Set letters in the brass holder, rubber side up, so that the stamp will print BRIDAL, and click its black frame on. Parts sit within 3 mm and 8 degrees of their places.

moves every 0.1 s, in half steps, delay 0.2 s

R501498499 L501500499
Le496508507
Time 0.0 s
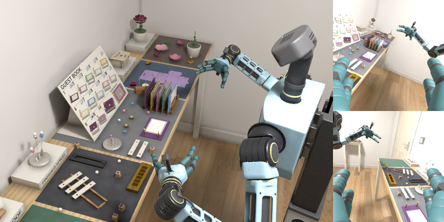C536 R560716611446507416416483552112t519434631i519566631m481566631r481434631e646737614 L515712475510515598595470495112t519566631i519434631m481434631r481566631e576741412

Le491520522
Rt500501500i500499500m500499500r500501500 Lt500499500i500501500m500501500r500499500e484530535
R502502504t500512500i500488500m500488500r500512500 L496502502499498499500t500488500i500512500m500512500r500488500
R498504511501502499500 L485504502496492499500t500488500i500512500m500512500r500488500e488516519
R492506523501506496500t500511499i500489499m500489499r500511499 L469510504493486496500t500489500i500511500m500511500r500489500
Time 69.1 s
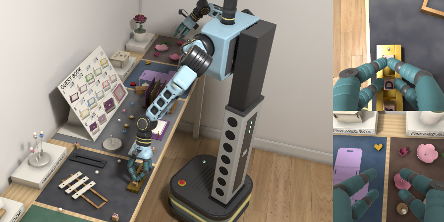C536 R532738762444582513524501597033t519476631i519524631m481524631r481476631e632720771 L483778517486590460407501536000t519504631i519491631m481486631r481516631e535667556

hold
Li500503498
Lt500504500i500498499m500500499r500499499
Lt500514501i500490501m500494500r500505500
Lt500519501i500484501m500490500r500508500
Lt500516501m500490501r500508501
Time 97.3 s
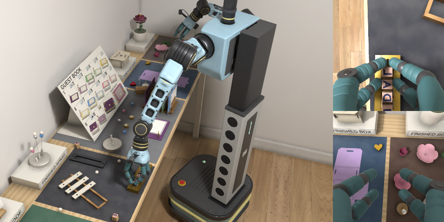C536 R531738762444582513524501597033t519476631i519524631m481524631r481476631e632720771 L481778513488593465406501534019t519518632i519483631m481479631r481518631e522664559

Lt500507499r500510499
Lm500497500r500504500
L501498501
L501488501r500499500
L500470503501504501500t500499500i500501500r500499500
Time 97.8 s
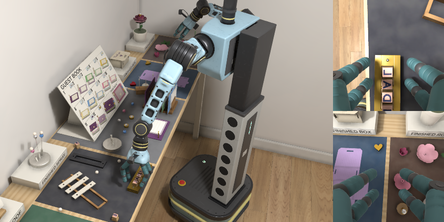C536 R531738762444582513524501597033t519476631i519524631m481524631r481476631e632720771 L481778513488593465406501534054t519535631i519465631m481467631r481535631e521664559

L483454512503516500500
L456450530508536497500
L426458551512558492500
L402472565518578489500
L391484571519592485500
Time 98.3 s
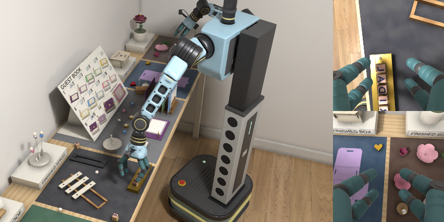C536 R532738762444582513524501597033t519476631i519524631m481524631r481476631e632720771 L473770518484595472416502554052t519534631i519466631m481466631r481534631e528662559

L387492572518600484500
L390494572515602481500
L390496572512602478500
L391498574508600477500
L390504575505596477500
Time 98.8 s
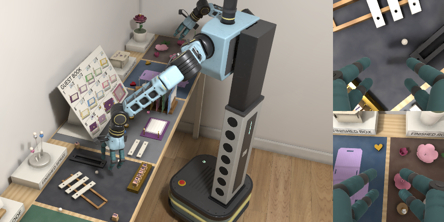C536 R531738762444582513524501597033t519476631i519524631m481524631r481476631e632720771 L449768533487599495471501596052t519534631i519466631m481466631r481534631e522675555

L397512570502586480500
L409522563501572484500
L433530549498552490500
L462538530497534494500
L484534515497518497500
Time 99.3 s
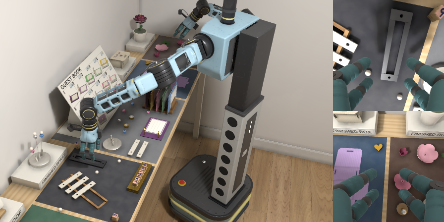C536 R531738762444582513524501597033t519476631i519524631m481524631r481476631e632720771 L431772546499600501522499597052t519534631i519466631m481466631r481534631e501688563

hold
hold
hold
hold
hold
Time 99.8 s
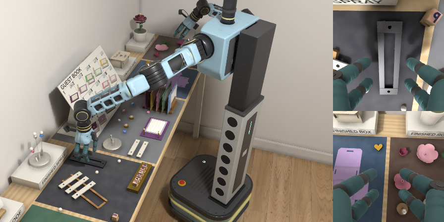C536 R531738762444582513524501597033t519476631i519524631m481524631r481476631e632720771 L429776547500600500530500595052t519534631i519466631m481466631r481534631e497691565

hold
hold
L504498498
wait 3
L503510500
L504522501
L503530503
L503530503
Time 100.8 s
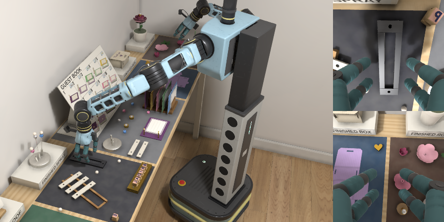C536 R531738762444582513524501597033t519476631i519524631m481524631r481476631e632720771 L429778547500600500530500595052t519534631i519466631m481466631r481534631e496691566

L503526500
L503522500
L503518500
L503512500
hold
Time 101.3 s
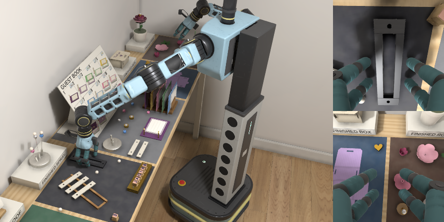C536 R531738762444582513524501597033t519476631i519524631m481524631r481476631e632720771 L429784547500600500530500595052t519534631i519466631m481466631r481534631e494694567

hold
hold
Lt500495500i500505500m500505500r500495500
hold
Lt500495500i500505500
Lt500495500i500505500m500505500r500495500
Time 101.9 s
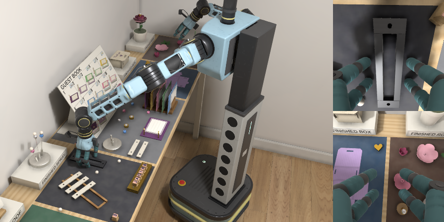C536 R531738763444582513524501597033t519476631i519524631m481524631r481476631e632720771 L429784547500600500530500595049t519532631i519467631m481467631r481533631e494694568

Lt500495500i500505500m500505500r500495500
Lt500495500i500505500m500505500r500495500
Lt500500501i500501500m500506500r500495500
Lt500501500m500501500r500495500
L501504501r500495500
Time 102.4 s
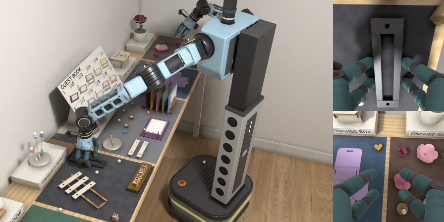C536 R531738763444582513524501597033t519476631i519524631m481524631r481476631e632720771 L429784547500600500530500595040t519526631i519470632m481471632r481530631e494694568

Lt500499499i500502499m500502499r500499499
Lt500494499i500507499m500507499r500494499
Li500509498m500509498r500493498
L501500501
L503482500r500493499
L506460500500498500500
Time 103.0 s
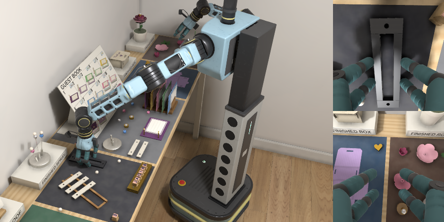C536 R532738763444582513524501597033t519476631i519524631m481524631r481476631e632720771 L429784547500600500530500595038t519525631i519471631m481472631r481526631e494694568

L521434492503482500500
L543418483506462500500e562460457
L581426466508436500500
L611444453511416500500
L631468444511402500500
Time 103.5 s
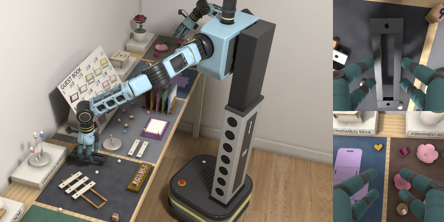C536 R531738763444582513524501597033t519476631i519524631m481524631r481476631e632720771 L434773545499600502513498599038t519525631i519471631m481472631r481526631e503687561

L635484442513396501500
L634494444513394504500
L634498444512394505500
L635500445512396505500e610460493
L634500447510404507500
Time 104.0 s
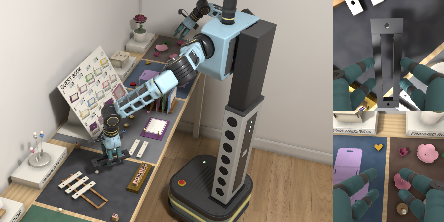C536 R531738762444582513524501597033t519476631i519524631m481524631r481476631e632720771 L464769532492599508438489578038t519525631i519471631m481472631r481526631e526676554

L623504453507418507500
L606510459506436505500e564476507
L574520470503456503500e530484506
L545528481501474501500e507496501
L521522492
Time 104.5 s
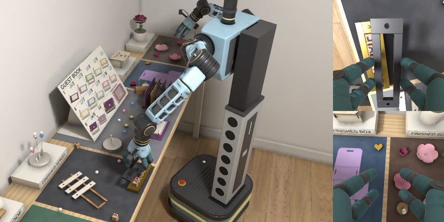C536 R532738762444582513524501597033t519476631i519524631m481524631r481476631e632720771 L484771524484598507409483539038t519525631i519471631m481472631r481526631e543670555

L508512497
hold
hold
hold
L499504501500502500500
L494508503500504500500
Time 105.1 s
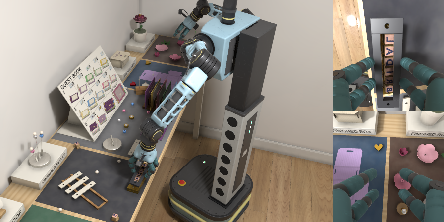C536 R532738762444582513524501597033t519476631i519524631m481524631r481476631e632720771 L487774523484598506408483534038t519525631i519471631m481472631r481526631e543670555

L494512503
L497510503
hold
L501502501
L500500500
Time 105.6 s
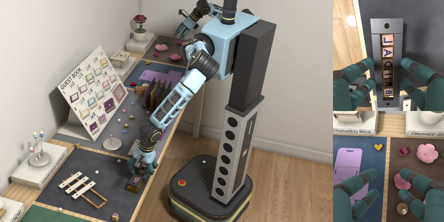C536 R531738762444582513524501597033t519476631i519524631m481524631r481476631e632720771 L486776523484598506408483536038t519525631i519471631m481472631r481526631e541671554

L499500501497500500500
L497502503497500497500
L497502503495500493500
L497504503495500485500
L499504501494500480500
L497506503492500479500
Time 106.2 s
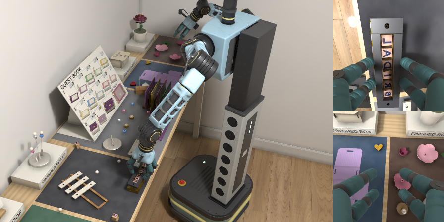C536 R532738762444582513524501597033t519476631i519524631m481524631r481476631e632720771 L485776524486599505408485536038t519525631i519471631m481472631r481526631e538671554

L499508501492500479500
L499512501
L500514500
L501514501
L503512500
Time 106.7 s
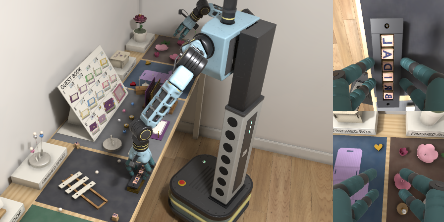C536 R531738762444582513524501597033t519476631i519524631m481524631r481476631e632720771 L485778524500600500407500536038t519525631i519471631m481472631r481526631e529670555

L503508500
hold
hold
hold
L501510501t500486496i500519495m500520495r500481494
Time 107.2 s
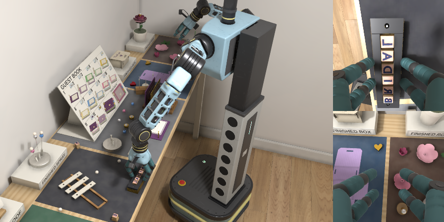C536 R532738763444582513524501597033t519476631i519524631m481524631r481476631e632720771 L485780524500600500407500536038t519525631i519471631m481472631r481526631e529671555

L501516501t500475489i500536485m500537484r500464483
L501520501t500465482i500549471m500549470r500452469
L501526501t500466482i500549470m500549469
L501528499t500467483i500549470m500549469
L501532499
L501532499
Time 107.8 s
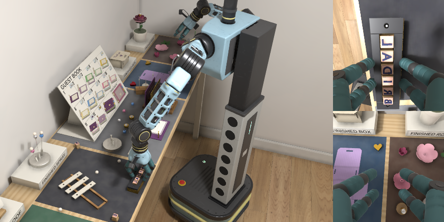C536 R532738763444582513524501597033t519476631i519524631m481524631r481476631e632720771 L485780524500600499407500536035t519523630i519473630m481473631r481524630e528671555

L497504494
hold
L497506494500500500500
hold
hold
